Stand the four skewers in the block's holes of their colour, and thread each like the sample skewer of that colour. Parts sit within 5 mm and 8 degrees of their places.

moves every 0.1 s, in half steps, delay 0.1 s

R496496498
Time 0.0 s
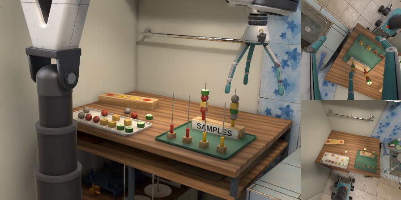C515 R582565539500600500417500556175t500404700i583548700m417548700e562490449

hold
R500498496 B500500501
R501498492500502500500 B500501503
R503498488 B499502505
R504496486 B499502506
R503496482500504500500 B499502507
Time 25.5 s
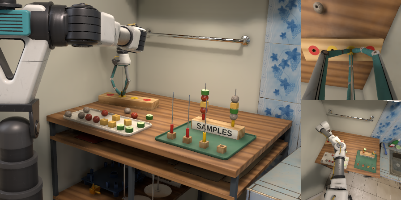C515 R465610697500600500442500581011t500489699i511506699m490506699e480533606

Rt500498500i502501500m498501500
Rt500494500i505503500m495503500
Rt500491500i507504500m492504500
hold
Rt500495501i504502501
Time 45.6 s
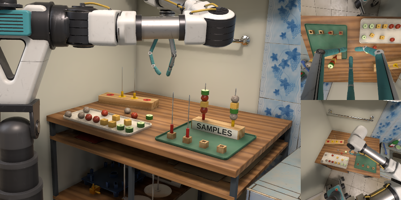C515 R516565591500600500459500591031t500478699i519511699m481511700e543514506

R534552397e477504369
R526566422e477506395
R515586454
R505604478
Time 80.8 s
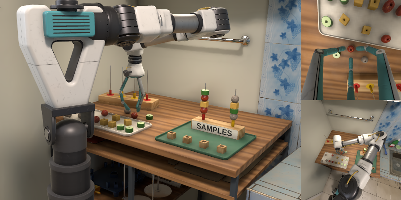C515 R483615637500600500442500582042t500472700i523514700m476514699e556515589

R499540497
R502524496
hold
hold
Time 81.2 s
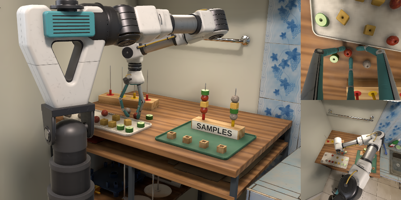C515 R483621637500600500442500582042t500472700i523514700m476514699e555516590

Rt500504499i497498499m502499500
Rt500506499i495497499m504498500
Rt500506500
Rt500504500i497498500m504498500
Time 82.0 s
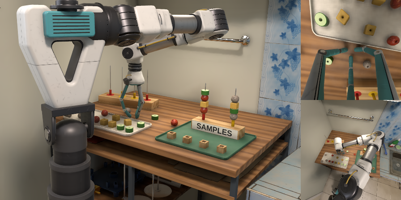C515 R483621637500600500442500582023t500483699i516509699m484510699e555516590

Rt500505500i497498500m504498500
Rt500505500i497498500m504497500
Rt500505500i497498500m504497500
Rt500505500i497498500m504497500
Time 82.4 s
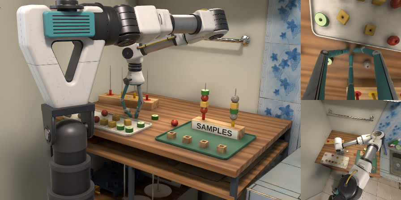C515 R483621637500600500442500582012t500489699i512507699m489506699e555516590

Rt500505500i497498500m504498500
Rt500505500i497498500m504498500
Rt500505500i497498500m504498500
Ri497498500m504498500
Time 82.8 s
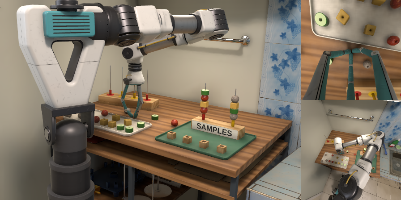C515 R483621637500600500442500582003t500495699i509505699m493504699e555516590

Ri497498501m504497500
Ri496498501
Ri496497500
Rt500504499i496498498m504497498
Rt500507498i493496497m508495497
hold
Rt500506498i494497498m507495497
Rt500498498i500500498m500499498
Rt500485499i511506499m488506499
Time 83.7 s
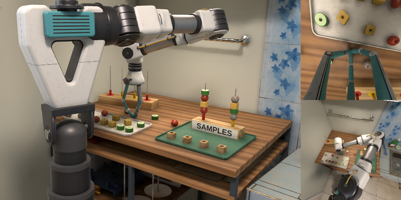C515 R483621637500600500442500582000t500496700i506504700m495504700e555516590

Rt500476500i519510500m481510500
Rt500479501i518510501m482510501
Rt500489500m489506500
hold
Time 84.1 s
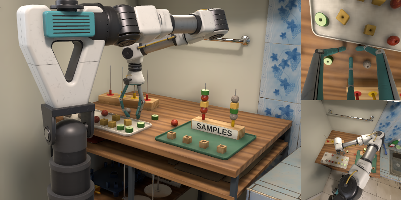C515 R483621637500600500442500582044t500471700i525514700m476514700e555516590

hold
R499494497
R498482499
R498466499
R499448497
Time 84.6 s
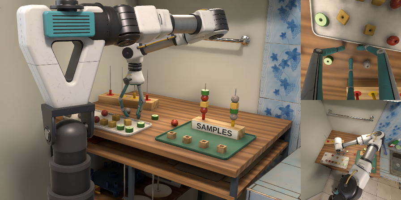C515 R483620637500600500442500582046t500471699i526515700m474515700e555516590

R500438496e511496483
R500444496
R499458497
R499474497
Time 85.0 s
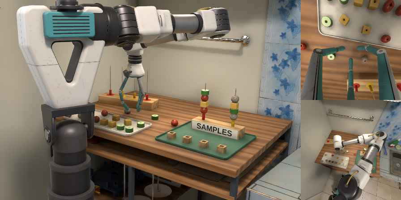C515 R483611637500600501442500582046t500471699i526515700m474515700e557515588

R499484497
hold
hold
hold
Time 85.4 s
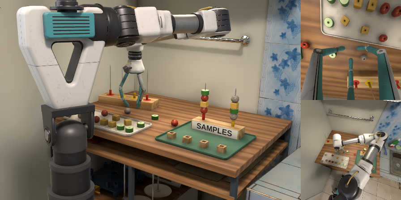C515 R483608637500600500442500582046t500471699i526515700m474515700e557514587

Rt500502500i498499500m502499500
Rt500504499i494497499m506497499
Rt500502500i498499500m502499500
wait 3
R499484497
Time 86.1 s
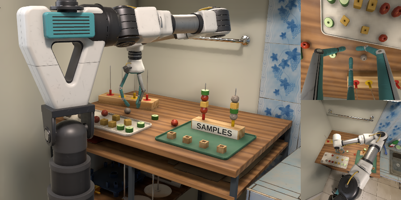C515 R483608637500600500442500582041t500473699i523513700m477514699e557514587

R494472498
R471472501500498500500
R446482504500492500500
R428494507500480500500
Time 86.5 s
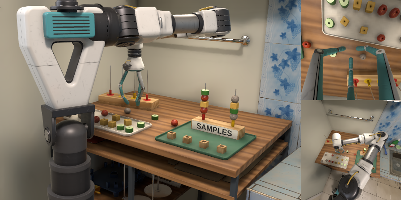C515 R481605637500600500442500581041t500473699i523513700m477514699e556515590

R425498508500468500500
R430498506500458500500
R436496503500454500500e464514546
R440496503500454500500e465508542
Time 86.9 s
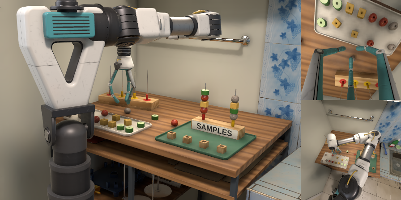C515 R468605639500600500427500569041t500473699i523513700m477514699e549519599

R442496504500454500500
R440498503500456500500
R436498503500458500500
R438498504502466501500
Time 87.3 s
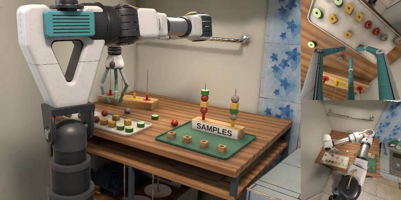C515 R460604640500600500413500549041t500473699i523513700m477514699e543520605

R444502505502476501500
R462510502
R481518499
R494516498
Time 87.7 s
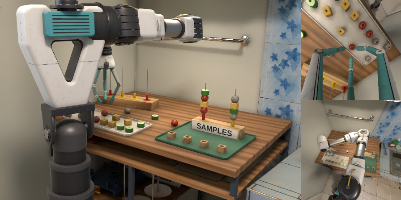C515 R450606641500600500406500534041t500473699i523513700m477514699e535523612

R499510497
hold
hold
hold
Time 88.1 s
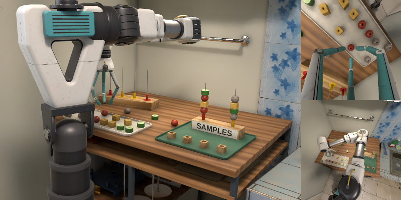C515 R449608642500600500406500534041t500473699i523513700m477514699e535524612

R500514496
R499528497
R499546497
R498550499
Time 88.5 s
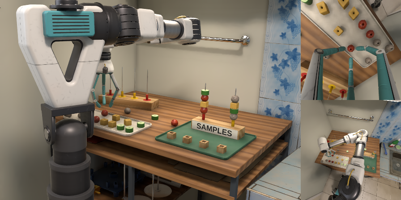C515 R449612642500600500406500534041t500473699i523513700m477514699e535525612

R499548497
R499536497
R500520496
hold
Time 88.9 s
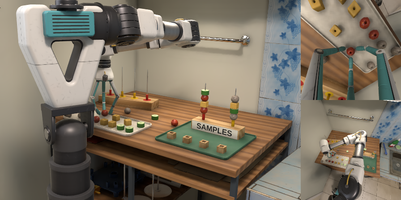C515 R449619641500600500406500534041t500473699i523513700m477514699e534527612

R499500497
Rt500503500i497498500m502498500
Rt500505500i495497500m504497500
Rt500505500
